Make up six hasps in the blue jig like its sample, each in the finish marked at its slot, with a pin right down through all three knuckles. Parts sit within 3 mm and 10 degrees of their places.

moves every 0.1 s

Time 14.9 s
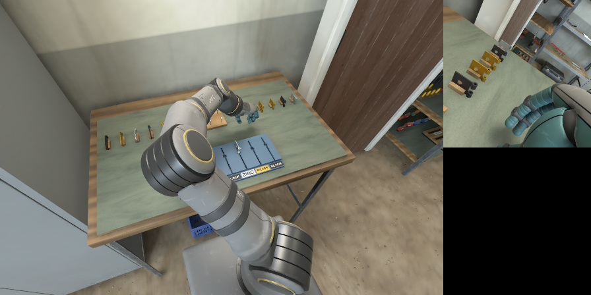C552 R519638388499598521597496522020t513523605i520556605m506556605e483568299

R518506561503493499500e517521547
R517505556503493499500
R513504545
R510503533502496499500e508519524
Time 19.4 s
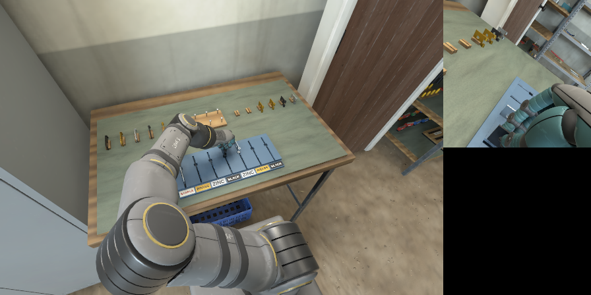C552 R500639360503598522595490530000t513535604i520545605m506545605e477567267

R500510500
R501509501
R501508501
hold
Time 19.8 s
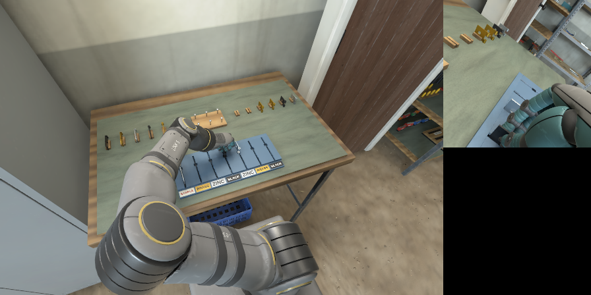C552 R500643359504598522595490529000t513535604i520545605m506545605e476568268

hold
hold
Rt502508497i499496498m499496498
R501500501t501503499i500499499m500499499
R501499501t500499500i500501500m500501500
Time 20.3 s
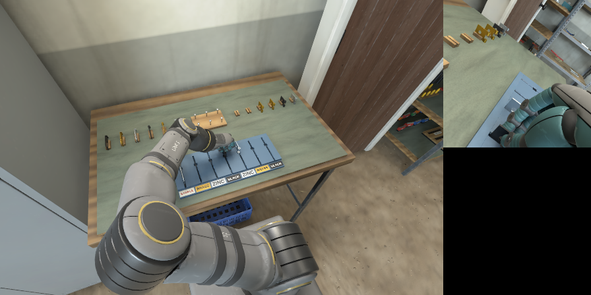C552 R500643360504598522595490529000t513535604i520545605m505546605e475568268

R501497501t500499500i500501500
R501491501t500498500i500502500m500502500
R503484504t500498500i500503500m500503500
R511482516t500494500i500506500m500506500
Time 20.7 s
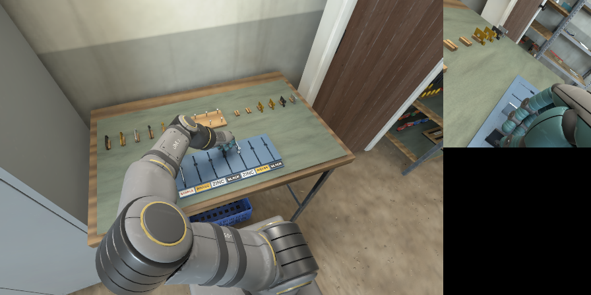C552 R500640360504598522595490530004t513532605i520548605m506548605e476568267

R520484531501500501500t500490500i500508500m500508500
R530491545
R536497554502499502500
R539502558e509501557
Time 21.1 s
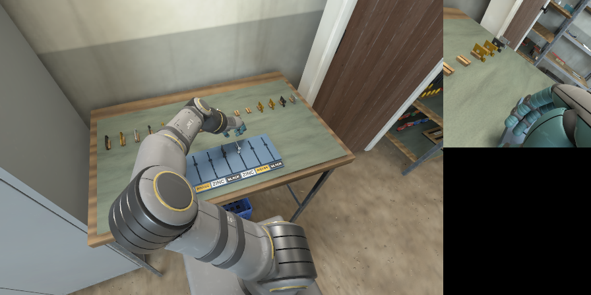C552 R507637371503597522595491529019t513524605i520555605m506555605e477567278

R540504560502498502500
R541504561502499502500
R541504561503499502500
R541504561503499502500
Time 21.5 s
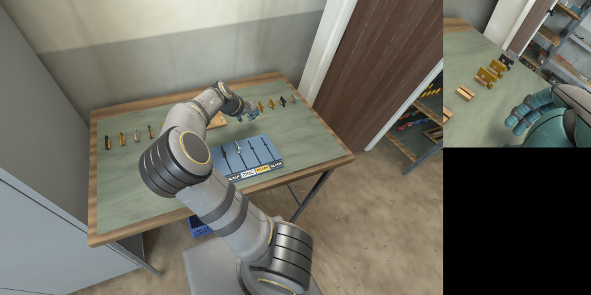C552 R520638390501597524595492530020t513523605i520556605m506556605e482568296

R541505561
R540505558502498502500
R537505554
R530503544502499502500
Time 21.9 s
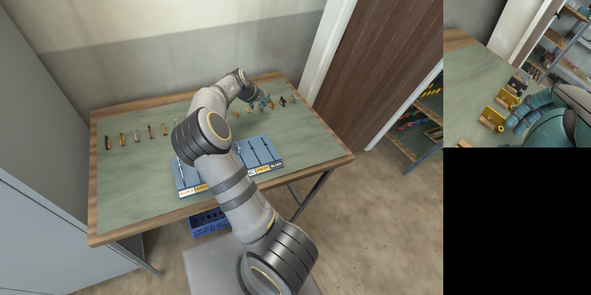C552 R534640411499597525595493532020t513523605i520556605m506556605e490574313

R522503533502499501500e518518527
R514502520e510513516
hold
hold
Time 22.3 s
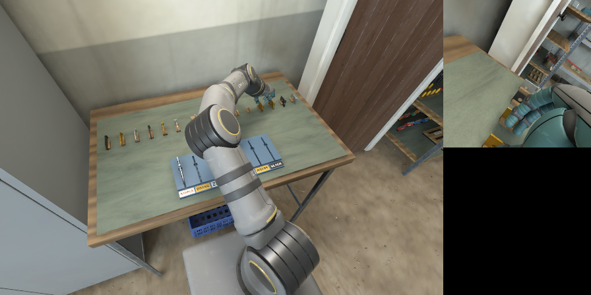C552 R538640417498596527594493532020t513523605i520556605m506556605e495579320

hold
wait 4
R499500499
hold
hold
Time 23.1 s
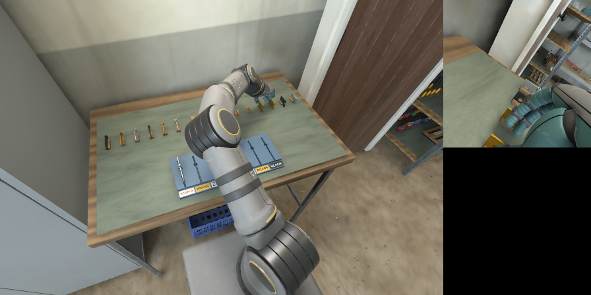C552 R538640417498596527594493532020t513523605i520556605m506556605e494579320

hold
hold
R501504500t500506500i500496500m500495500
R502509501
R502512501i500496500m500495500e496509503
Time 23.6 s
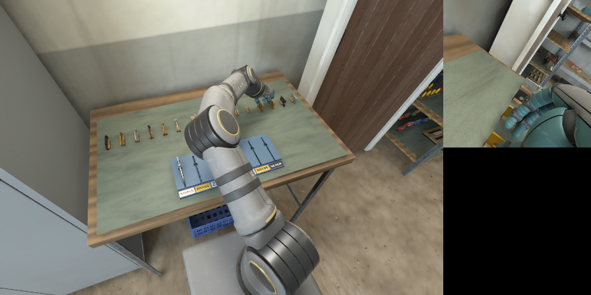C552 R538642417498596527594493532012t513527605i521552605m506552605e494579321

R502512501t500505500i499496500m500495500e495510503
R501508500t500505500i499496500m500495500
Ri500496500m500495500
Rt500505500i500495500m500494500
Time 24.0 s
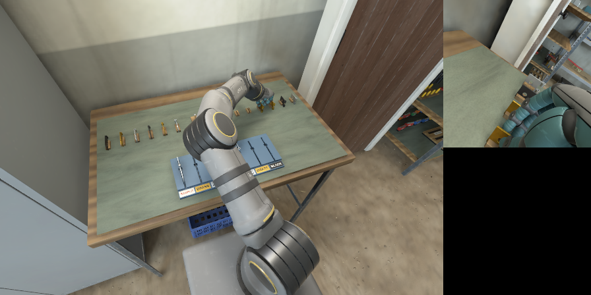C552 R538645417498596527594493532003t513532605i520548605m506546605e493582321

Rt500505500i500495500m500495500
Rt500502500i500495500
R500499500t500503499i500499500m499498499
R500492500t500507497i499499499m499496498
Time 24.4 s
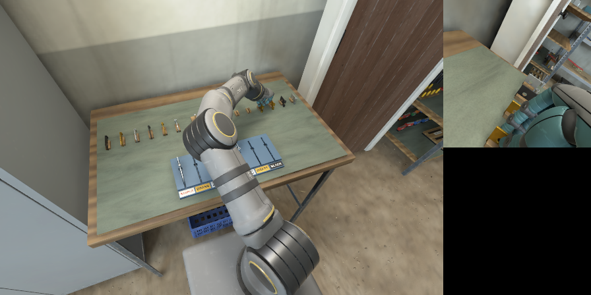C552 R538645417498596527594493532000t513533605i520545606m506544606e493582321

R499483499t501512495i499497498m499495497
R493470492t501513495i499496498m499494497
R484464483
R471471469t501511496i499495498
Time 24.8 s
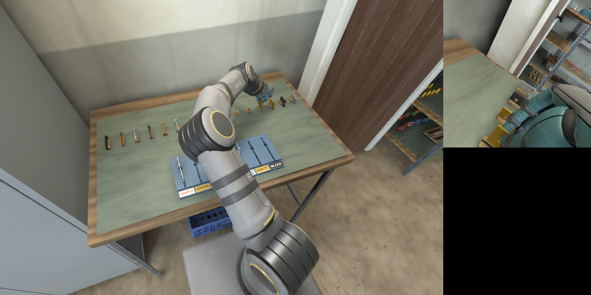C552 R535636414498596527594493532000t513535604i520545605m505544606e492578318

R461483457
R454493449
R451498446
R450499445
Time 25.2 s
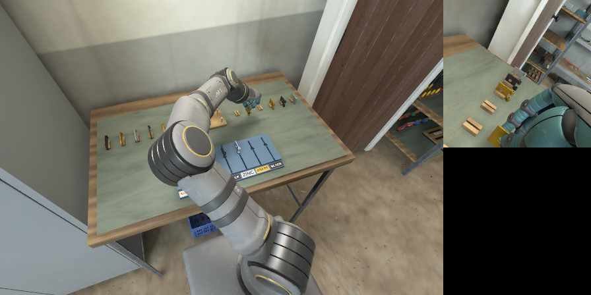C552 R523633401498596527594493532000t513534604i520545605m505544606e482572303

R450500445e479491442
R450500444
R450501444
R450501445
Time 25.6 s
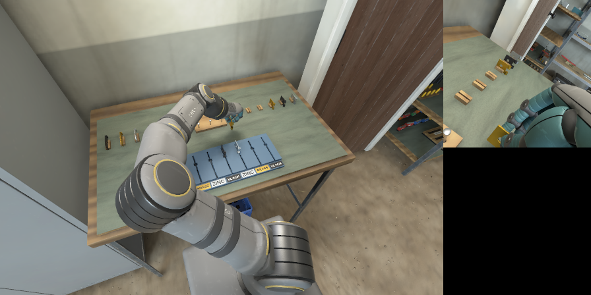C552 R504633381498596527594493532000t513534604i520545605m505544606e476570285

R450500445
R450500445
R450500445
R452501447
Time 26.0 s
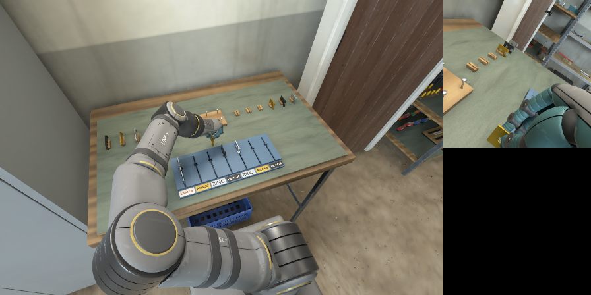C552 R488633364498596528594493532000t513534604i520545605m505544606e474571267

R455502451
R466508463
R477512475
R488511488
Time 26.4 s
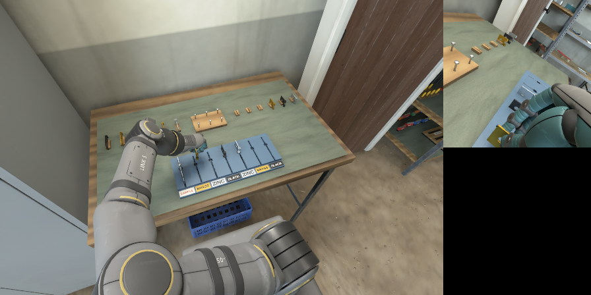C552 R477635352498596527594493532000t513534604i520545605m505544606e474574255

R495507495
hold
Rt500511496m500493496
hold
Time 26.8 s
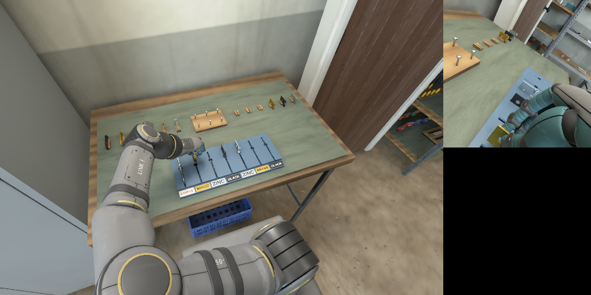C552 R477636351498596527594493532000t513534604i520545605m505544606e474575254

hold
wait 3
R501500502
hold
hold
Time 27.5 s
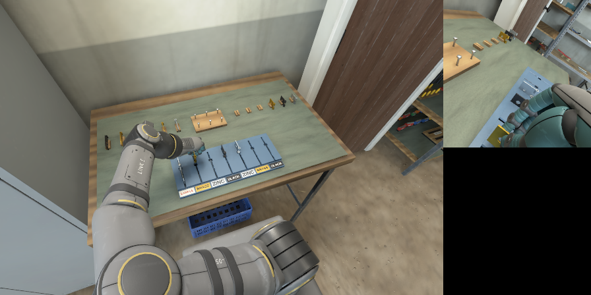C552 R477637352498596527594493532000t513534604i520545605m506544605e474575255

R501499501
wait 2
R500503500499497497500
R499507500499495495500
R499510500499495495500
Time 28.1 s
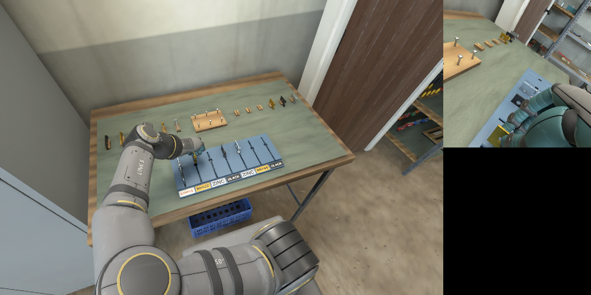C552 R476637351499596526593491534000t513534604i520545605m506544605e473575255

R499510500
R500510500
R501509500
R501509500
